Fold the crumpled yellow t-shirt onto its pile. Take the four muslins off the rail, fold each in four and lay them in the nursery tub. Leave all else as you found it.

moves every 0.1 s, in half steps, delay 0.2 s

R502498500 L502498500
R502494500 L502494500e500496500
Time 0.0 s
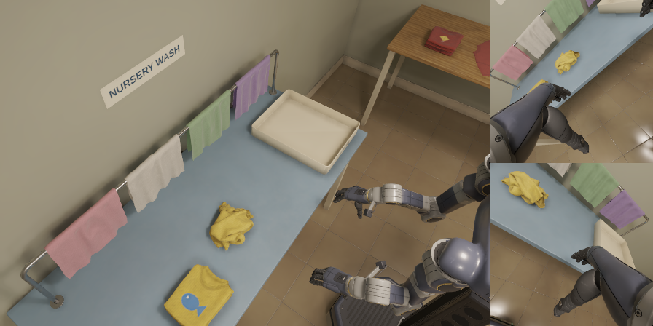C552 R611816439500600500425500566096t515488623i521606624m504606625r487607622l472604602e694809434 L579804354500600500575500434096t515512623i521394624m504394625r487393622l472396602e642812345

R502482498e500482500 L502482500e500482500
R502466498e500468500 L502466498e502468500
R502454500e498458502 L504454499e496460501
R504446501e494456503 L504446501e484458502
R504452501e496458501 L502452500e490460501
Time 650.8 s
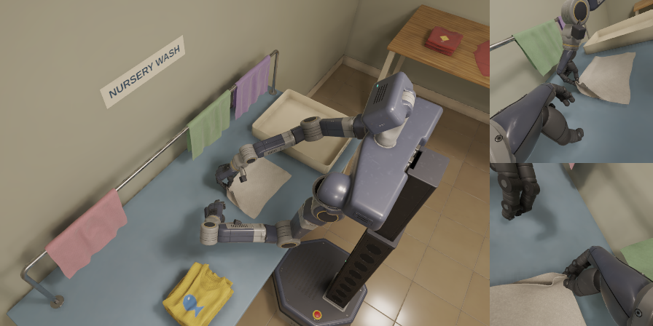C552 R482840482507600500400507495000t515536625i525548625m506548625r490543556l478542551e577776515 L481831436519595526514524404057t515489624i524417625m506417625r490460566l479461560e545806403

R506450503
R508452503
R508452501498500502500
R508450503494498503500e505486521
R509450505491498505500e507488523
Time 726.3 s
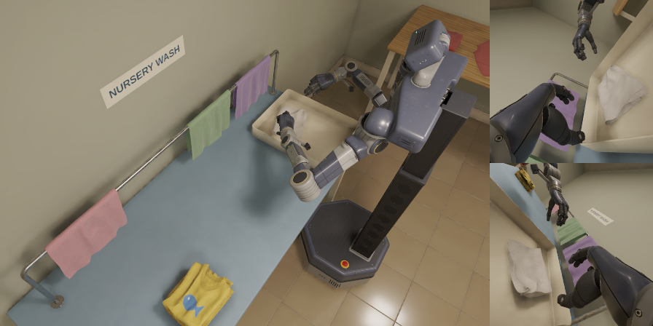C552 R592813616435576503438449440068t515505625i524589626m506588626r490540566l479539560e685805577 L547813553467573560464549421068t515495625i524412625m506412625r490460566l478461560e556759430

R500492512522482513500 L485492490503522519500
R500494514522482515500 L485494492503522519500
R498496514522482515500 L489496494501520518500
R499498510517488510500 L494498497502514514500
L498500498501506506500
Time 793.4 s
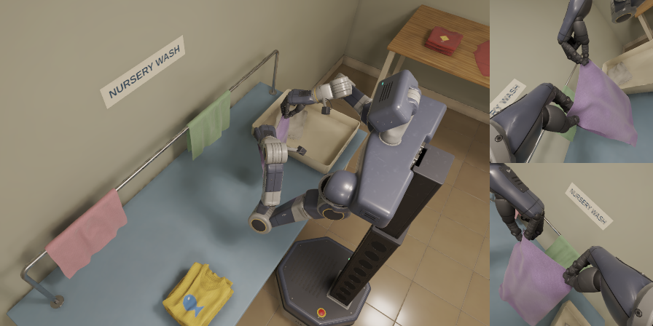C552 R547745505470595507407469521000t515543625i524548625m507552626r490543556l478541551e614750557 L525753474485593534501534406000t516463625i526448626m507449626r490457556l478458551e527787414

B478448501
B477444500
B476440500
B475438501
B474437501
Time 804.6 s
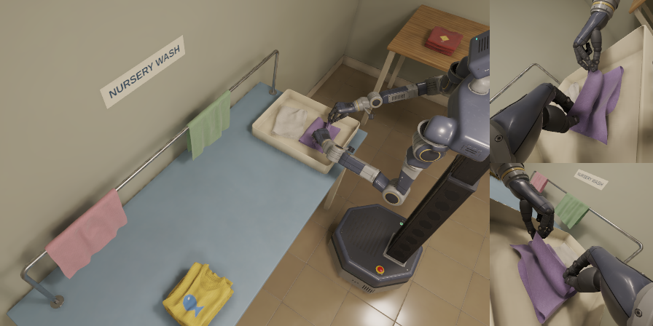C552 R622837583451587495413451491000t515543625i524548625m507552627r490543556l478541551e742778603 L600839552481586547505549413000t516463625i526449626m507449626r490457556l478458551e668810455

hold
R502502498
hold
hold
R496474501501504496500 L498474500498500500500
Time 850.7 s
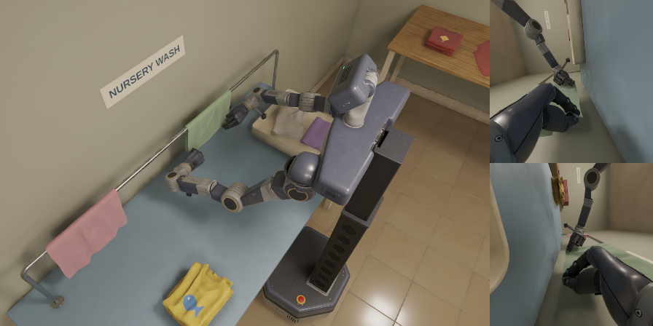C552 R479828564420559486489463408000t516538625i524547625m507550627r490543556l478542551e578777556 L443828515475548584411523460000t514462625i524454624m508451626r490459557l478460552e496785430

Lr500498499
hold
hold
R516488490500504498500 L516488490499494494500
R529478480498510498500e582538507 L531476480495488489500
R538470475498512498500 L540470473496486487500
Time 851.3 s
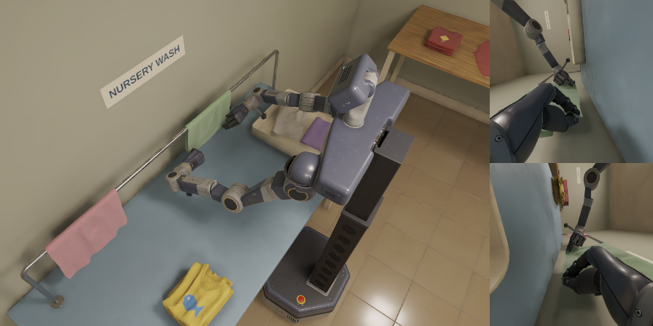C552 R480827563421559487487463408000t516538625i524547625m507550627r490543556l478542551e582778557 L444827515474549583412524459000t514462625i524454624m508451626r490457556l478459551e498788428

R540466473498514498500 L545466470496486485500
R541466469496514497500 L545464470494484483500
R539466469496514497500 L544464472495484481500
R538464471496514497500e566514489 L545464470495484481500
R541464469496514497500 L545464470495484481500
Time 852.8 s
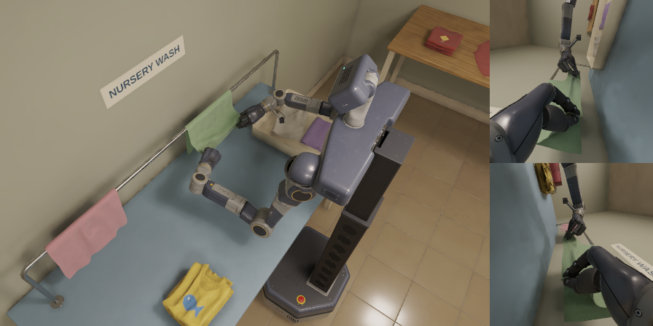C552 R497813552422563502466461414000t516538625i524547625m507550627r490543556l478542551e617789552 L464813502470563572433540438000t514462625i524454624m508451627r490457556l478459551e523806415

R518472486494504497500 L516472486499496494500
R536444475489508494500e542488504 L532444472498492488500
R543432470487510494500e548480507 L539432467498490486500
R540432471487510494500 L539432469500490486500
R534432474487510492500 L534432470500490486500
R530434476487510492500 L528434472498490486500
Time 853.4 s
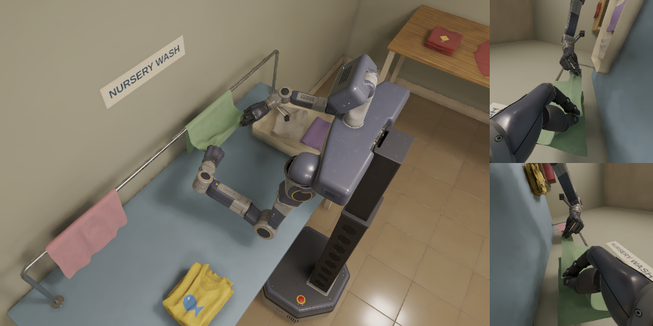C552 R504802547425566501460456420000t516538625i524547625m507550627r490543556l478542551e627786553 L470801497472566569440545433000t514462625i524454624m508451627r490457556l478459551e528807413

R529432478487510494500e532466517 L526434473498490486500
R529430478487510494500e530460520 L526430475500490484500
R527428480486508496500e524462517 L525428477502492486500e485496506
R525428481488508498500e520464515 L521428479502492488500
R523428483488508500500e518466513 L521430479504492488500
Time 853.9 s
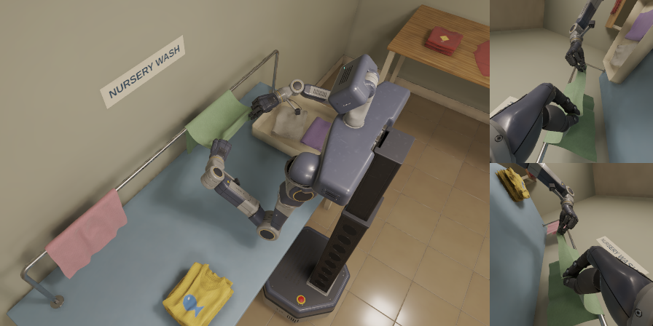C552 R513783541430571499449449430000t516539625i524547625m507550627r490543556l478542551e635776557 L478783490475571566454551428000t514462625i524454624m508451627r490457556l478459551e527807413

R520428485488508500500e518466513 L519430478505492491500
R520426485490508501500e516464514 L517428478505494491500
R521426483490506503500e514460514 L517424480505494491500
R518424484490506503500 L517424480505494491500
R518424486490508503500 L517424480505494491500
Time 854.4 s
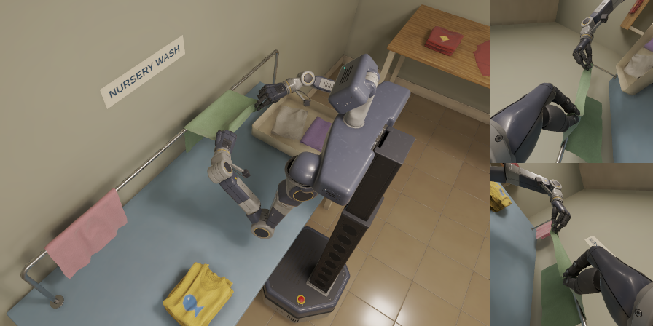C552 R519763536430571497445442440000t516539625i524547625m507550627r490543556l478542551e640766561 L483763485477571567464558427000t514462625i524454624m509450627r490457556l478459551e519804413

R516424486490508503500e510452514 L515424482505492491500
R514422486490506503500e508444515 L512424484505492491500
R514420488490506503500 L510422483505494491500
R512418489490508503500 L510420483505494491500
R510418489490508501500e507434511 L508420485505494491500
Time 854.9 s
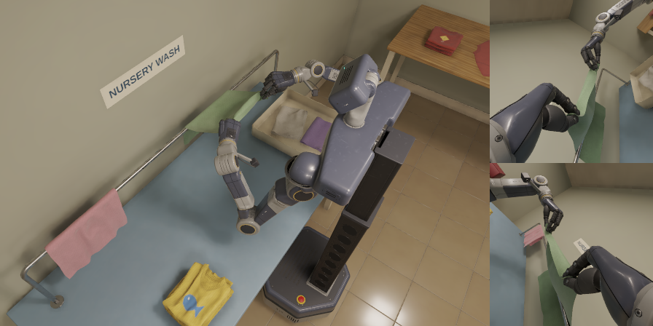C552 R523743532429570494442436449000t516539625i524547625m507550627r490543556l478542551e643751565 L488742481479570569475564428000t514462625i524454624m509450627r490457556l478459551e503794413

R507424491490506501500e503440508 L508424489505494491500
R505450495494504503500e504464503 L503452492505496495500
Re502490500 L501482496
hold
hold
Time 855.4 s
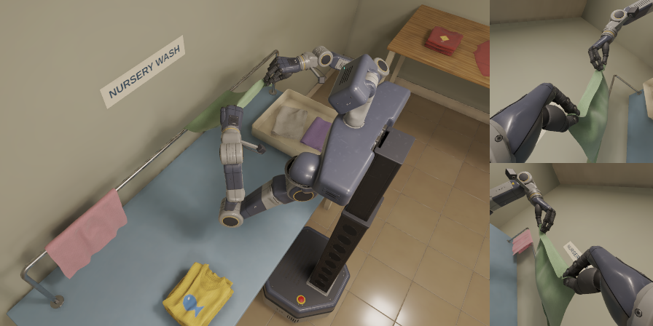C552 R524726529428569492440432458000t516539625i524547625m507550627r490543556l478542551e644739566 L490726478481568570483568429000t514462625i524454624m509450627r490457556l478459551e491783414

hold
hold
hold
hold
B497500500
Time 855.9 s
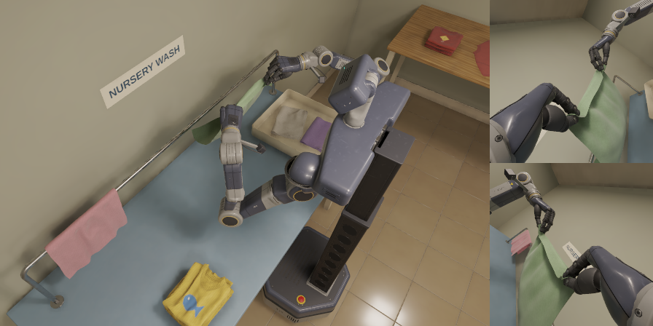C552 R524726529427568492441432458000t516539625i524547625m507550627r490543556l478542551e644739566 L489726479481568571483568429000t514462625i524454624m509450627r490457556l478459551e491783414

B487502500
L505498495 B472505499
B459507499
B451508499
B451508499
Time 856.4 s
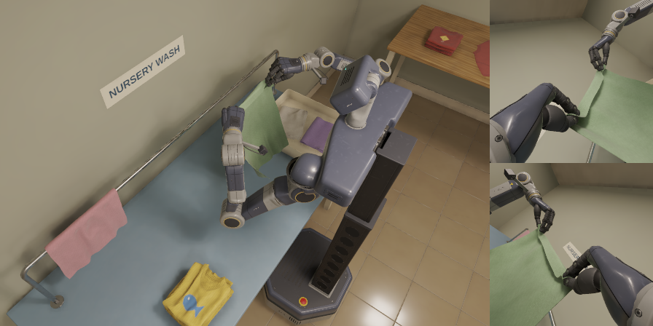C552 R529726525428568492440432458000t516539625i524547625m507550627r490543556l478542551e653740558 L494726474482569570483568429000t514462625i524454624m509450627r490457556l478459551e499783406

B458507499
B472505499
B488502499
hold
hold
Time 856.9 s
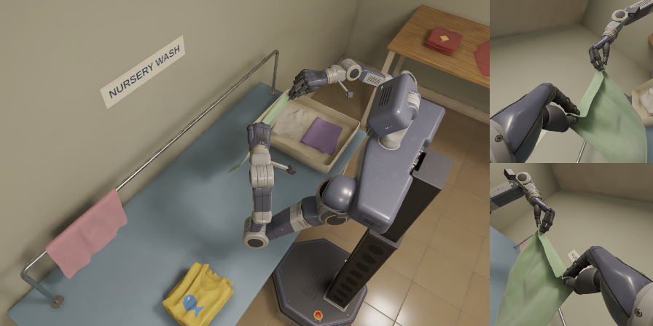C552 R549725507427568493441431458000t516539625i524547625m507550627r490543556l478542551e667739545 L513725456481568571482569430000t514462625i524454624m509450627r490457556l478459551e513783393

hold
hold
hold
hold
hold
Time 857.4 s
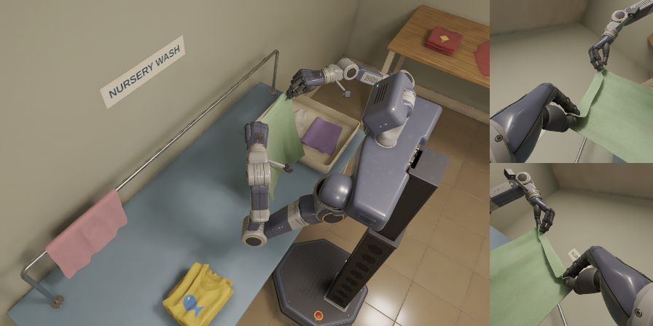C552 R546726509427568492440432458000t516539625i524547625m507550627r490543556l478542551e667739545 L511726459482568571482568429000t514462625i524454624m509450627r490457556l478459551e513783394

hold
hold
hold
hold
hold
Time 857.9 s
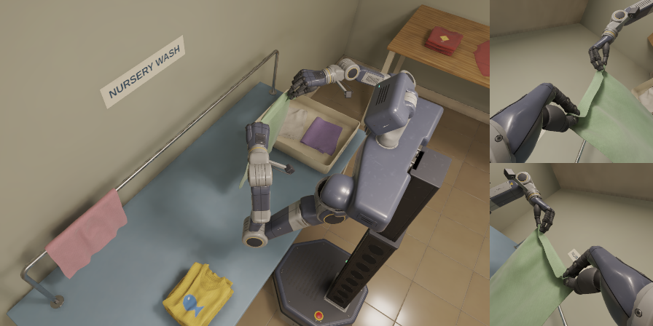C552 R546726509427568492440432458000t516539625i524547625m507550627r490543556l478542551e667739545 L511726459482568571482568429000t514462625i524454624m509450627r490457556l478459551e513783394

hold
R500500498
hold
hold
hold
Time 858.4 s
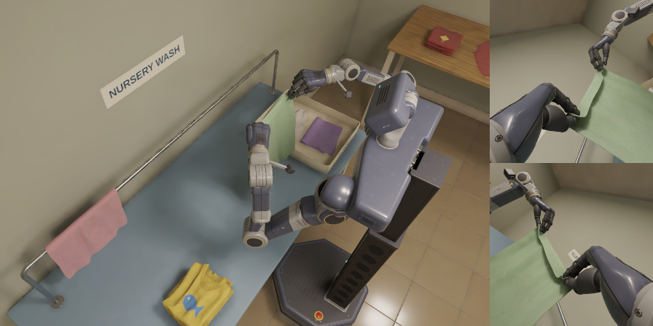C552 R546726509427568492440432458000t516539625i524547625m507550627r490543556l478542551e667739545 L512726458482568571482568429000t514462625i524454624m509450627r490457556l478459551e513783394

hold
hold
hold
hold
hold
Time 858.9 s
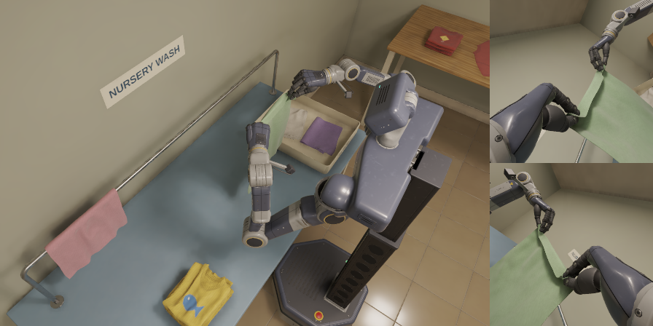C552 R546726509427568493440432458000t516539625i524547625m507550627r490543556l478542551e667739545 L512726458482568571482568429000t514462625i524454624m509450627r490457556l478459551e513783394

hold
hold
hold
hold
hold
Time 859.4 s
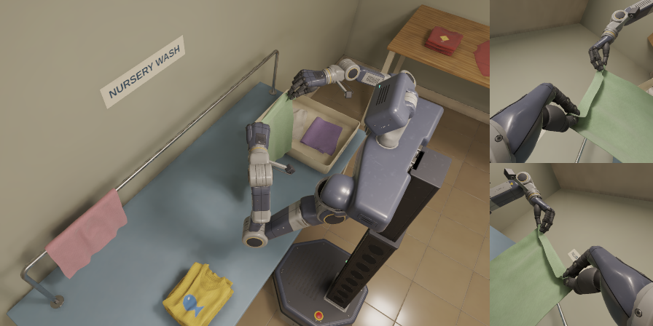C552 R546726509427568493440432458000t516539625i524547625m507550627r490543556l478542551e667739545 L512726458482568571482568429000t514462625i524454624m509450627r490457556l478459551e513783394

hold
hold
hold
hold
hold
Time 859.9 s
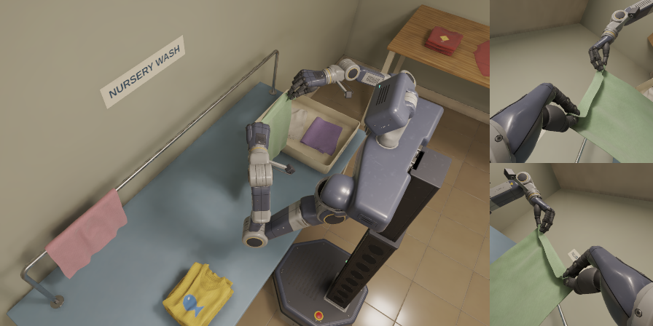C552 R546726509427568493440432458000t516539625i524547625m507550627r490543556l478542551e667739545 L512726458482568571482568429000t514462625i524454624m509450627r490457556l478459551e513783394

hold
hold
hold
hold
hold
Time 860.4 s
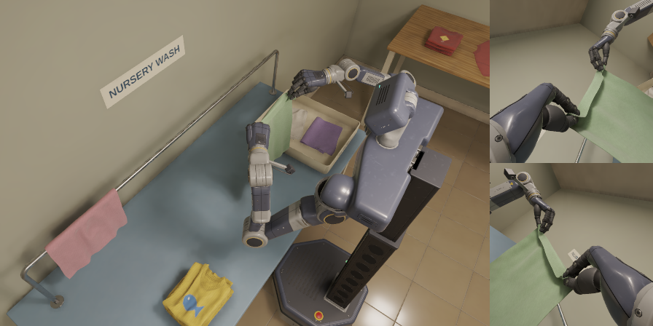C552 R546726509427568493440432458000t516539625i524547625m507550627r490543556l478542551e667739545 L512726458482568571482568429000t514462625i524454624m509450627r490457556l478459551e513783394

hold
hold
hold
hold
hold
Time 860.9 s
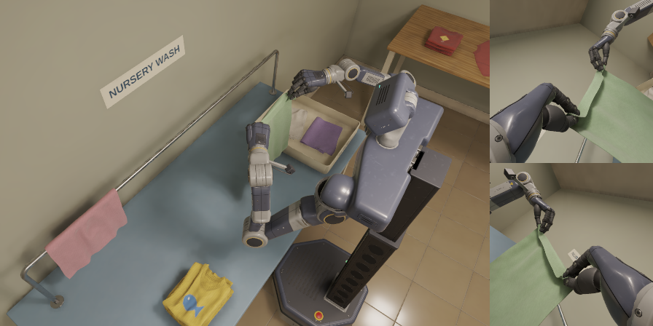C552 R546726509427568493440432458000t516539625i524547625m507550627r490543556l478542551e667739545 L512726458482568571482568429000t514462625i524454624m509450627r490457556l478459551e513783394

hold
hold
hold
hold
hold
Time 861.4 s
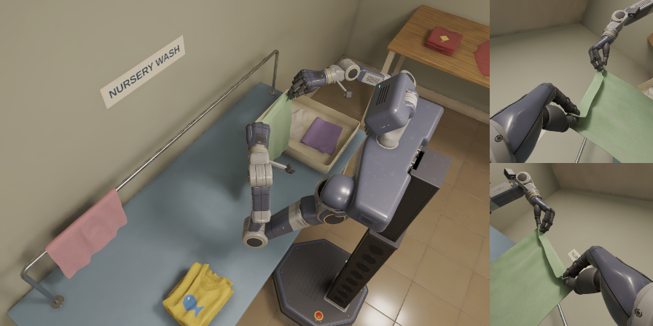C552 R546726509427568493440432458000t516539625i524547625m507550627r490543556l478542551e667739545 L512726458482568571482568429000t514462625i524454624m509450627r490457556l478459551e513783394

hold
hold
R513514494 L511514491500498500500
R522530489500502500500 L522530487
R526534485 L526536485500496500500
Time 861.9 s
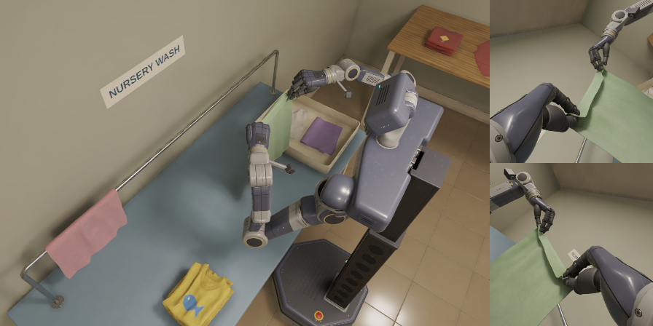C552 R547726509427568493440432458000t516539625i524547625m507550627r490543556l478542551e668741545 L512726458482568571482568429000t514462625i524454624m509450627r490457556l478459551e514785393

R526534485500504500500 L527534483
R526534487e534522472 L524536485500496500500
R524534487500502500500 L522536485
R524536485500502500500 L522536485500496500500
R524536485500504498500 L524536485
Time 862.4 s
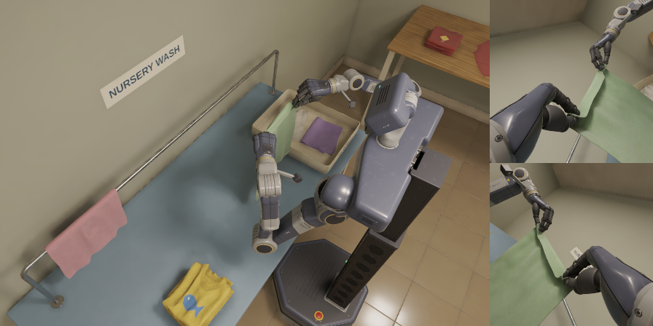C552 R553736506427568494439431460000t516539625i524547625m507550627r490543556l478542551e676749537 L518736455479568570485569429000t514462625i524454624m509450627r490457556l478459551e526795391

R524534487 L524534485498498500500
R524532489500502500500 L522532485498496500500
R515518492 L514520490
hold
R500500500
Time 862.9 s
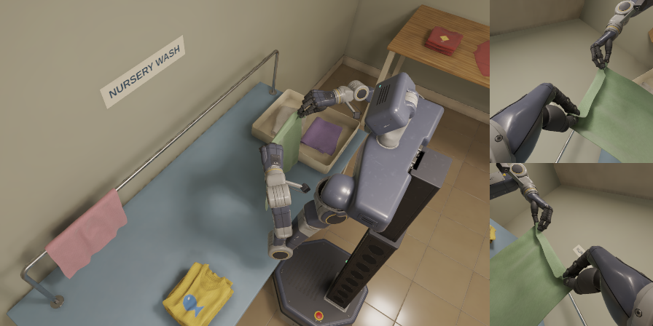C552 R559746503427568495439431461000t516539625i524547625m507550627r490543556l478542551e682759528 L525746452477568569487568428000t514462625i524454624m509450627r490457556l478459551e539803390

R500500500
hold
R500504500e502492502 L498504498
R491526507 L489526505
R480546515500502498500 L478548511498500498500
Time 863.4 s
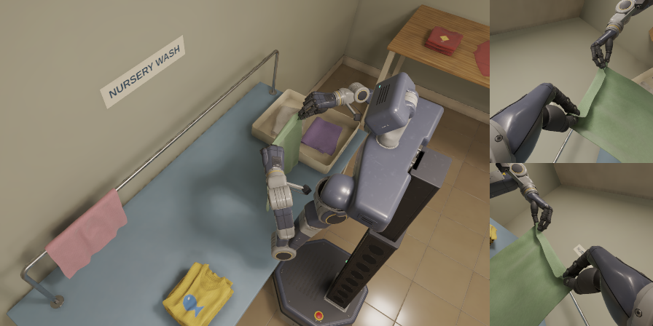C552 R559746502427568495438431461000t516539625i524547625m507550627r490543556l478542551e682758528 L524746452477568569487568428000t514462625i524454624m509450627r490457556l478459551e540804390

R473552518499502496500 L472552516
R469548522 L467548520
R464540525500500498500e471516520 L462540523498500500500
R462534527501498496500e464506529 L458534525496500499500
R457528530e457504532 L456530528
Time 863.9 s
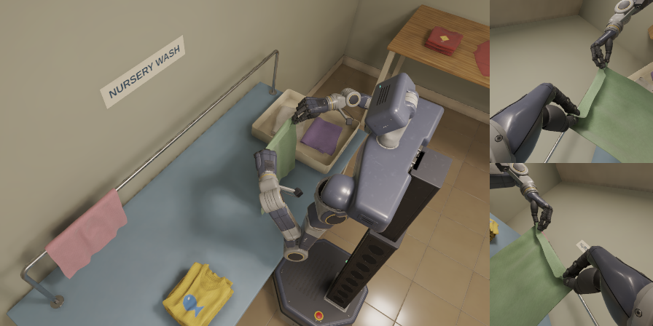C552 R552758507428569495437432462000t516539625i524547625m507550627r490543556l478542551e676764531 L517758456479570569487568427000t514462625i524454624m509450627r490457556l478459551e553808392

R453526532503498496500e453506532 L451526530498502500500
R451526534503498496500e451508530 L449524531496502501500
R451526534e452510526 L449524531496502501500
R453526532501500496500 L451526530496500499500
R455528530501500494500 L454530528496500497500
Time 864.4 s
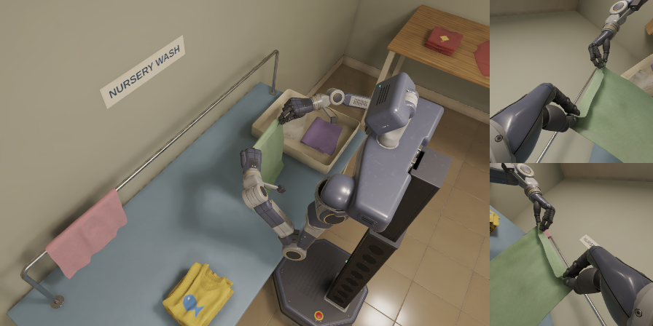C552 R539767516431572494436435460000t516539625i524547625m507550627r490543556l478542551e664767539 L505767465480572566486565425000t514461625i524454624m509450627r490457556l478459551e549807393

R457530530501498494500 L456532528496500497500
R457532530501498494500 L456532528496500499500
R457534530499500496500e454508512 L456532528496500499500
R457536530499500496500 L456534528496500497500
R460538529501500494500 L458536526494502497500
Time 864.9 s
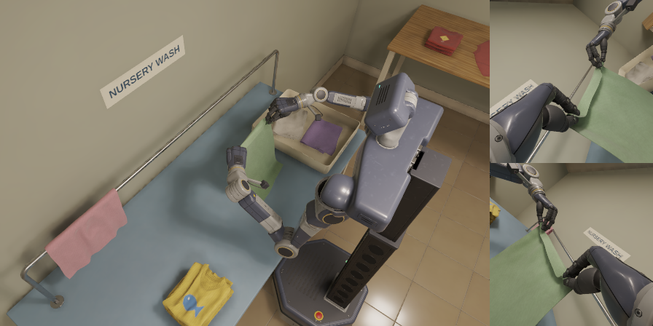C552 R527776524435575493433438459000t516539625i524547625m507550627r490543556l478542551e651770543 L492776474483575564487562423000t514461625i524454624m509450627r490457556l478459551e543805395

R460538527503500494500 L458538525494502499500
R462540525503500494500 L460540525494500499500
R462542525501500494500 L462542525494500499500
R464542525501500494500e455504504 L464544523494500501500
R466544524501500494500 L465544521494500501500
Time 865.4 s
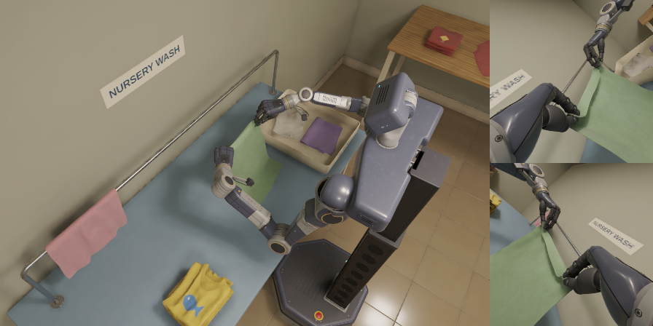C552 R516788532439579492430442458000t516539625i524547625m507550627r490543556l478542551e639773544 L481788481486579560487558420000t514461625i524454624m509450627r490457556l478459551e537802397

R468546524503500494500 L467546520494500499500
R471548520503500492500 L469548520494500499500
R473550518503498492500 L471550518494502499500
R475552517501498494500e458508494 L474552515494502499500
R480556513501498494500e461508493 L478556513494502499500
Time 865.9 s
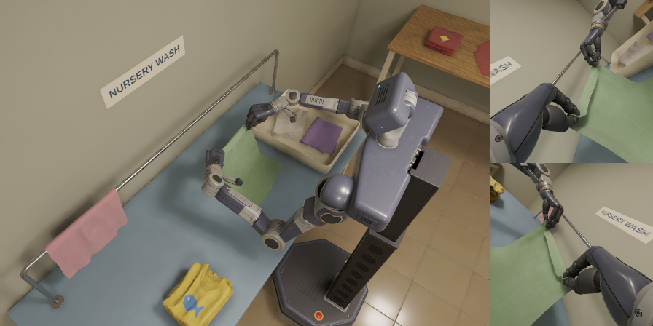C552 R507801538445583492427447456000t516539625i524547625m507550627r490543556l478542551e628776543 L472801487487583555486553417000t514461625i524454624m509450627r490457556l478459551e532799400

R484550512503498494500e465510491 L482550512494502499500
R491528507e477506495 L489528507
hold
hold
hold
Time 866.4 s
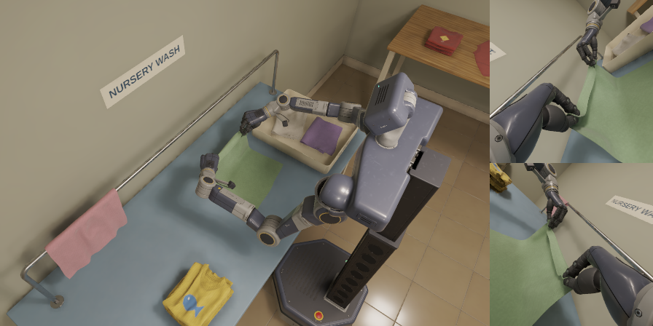C552 R502814541448585492426451454000t516539625i524547625m507550627r490543556l478542551e622778541 L468814490490585551485550415000t514461625i524454624m509450627r490457556l478459551e529797402

R502498500
hold
hold
hold
hold
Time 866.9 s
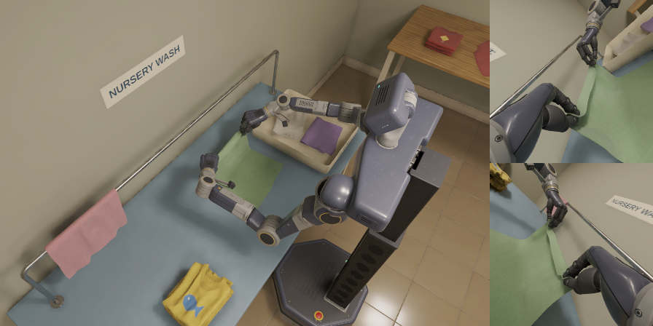C552 R502813541448585492426451454000t516539625i524547625m507550627r490543556l478542551e622778542 L468813490489585551485550415000t514461625i524454624m509450627r490457556l478459551e529797402

R517512492498500498500 L518512486498500498500
R532526486496498497500 L536526477
R539532483496498497500 L544532476499502496500
R539532481497498495500 L544532476499502496500
R539532483497498495500 L542532474499502496500
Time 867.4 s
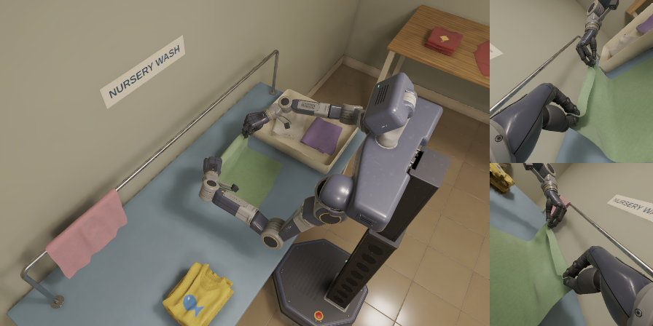C552 R507818539450586490426451455000t516539625i524547625m507550627r490543556l478542551e626781539 L474818487492586551485549414000t514461625i524454624m509450627r490457556l478459551e535801399

R539532483496498497500e524514489 L540532473497502494500
R539530483497498495500 L540530475497504494500
R539530483495496495500 L542530475497504494500
R539530483495496495500 L542530474497502494500
R539530483495496493500 L542530474497502494500
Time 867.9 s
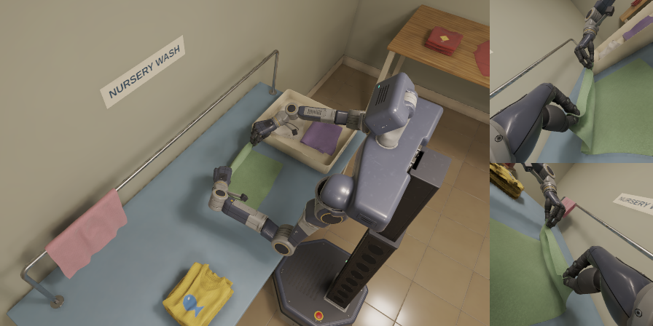C552 R518827534453587485425452455000t516539625i524547625m507550627r490543556l478542551e633786536 L485827481497587549485548414000t514461625i524454624m509450627r490457556l478459551e545806396

R539530483495496493500 L542530475497504494500
R539530483495498493500 L542530475497504494500
R539530483495496493500e519506491 L542530474495504493500
R539528483495496493500e517504492 L542528472495504491500
R539526481495496493500e517504490 L542526472495504491500
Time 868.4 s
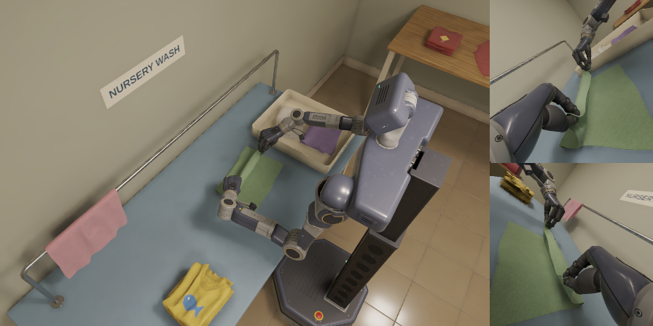C552 R528836529459589479424454455000t516539625i524547625m507550627r490543556l478542551e639789532 L497836474505589546486546413000t514461625i524454624m509450627r490457556l478459551e555809393

R539524479495496493500e517504490 L542526472495504493500
R537524479495496493500 L542526472495504493500
R537524479495494491500 L543524470495506493500
R539524479495494491500 L543524470495506493500
R537522481495496493500 L540522471495504493500
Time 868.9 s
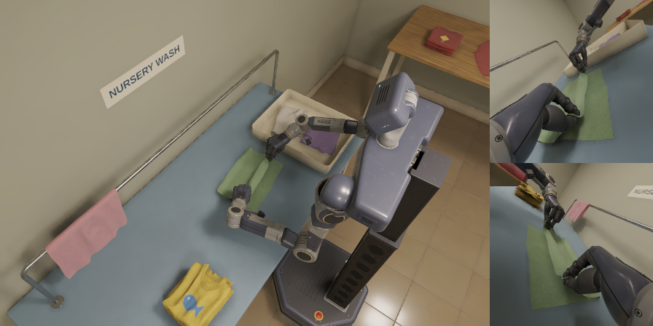C552 R538843524465590473423456454000t516539625i524547625m507550627r490543556l478542551e644791528 L510843467513590542485544411000t514461625i524454624m509450628r490457556l478459551e565810392

R524512487 L525512481497502495500
hold
L501500496
hold
hold
